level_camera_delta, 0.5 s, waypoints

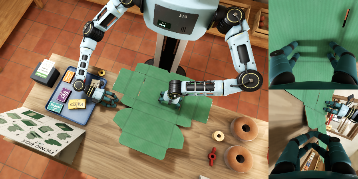R -143 1041 305, 86 38 -33, 44 -89 13, 0, tips 18 -4 131, 19 7 131, -19 2 129, -19 -10 130. L 168 1084 320, 0 100 0, 94 0 -35, 82, tips 19 49 131, 19 -49 131, -19 -48 131, -19 49 131. Base. Camera 1960, -3 94 35, 100 3 0

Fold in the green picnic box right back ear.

R502500504480486515500t500509496i500485493m500489494r500511495 L500508500500500499499t500497501i500500500m500499500r500498501 B500500500
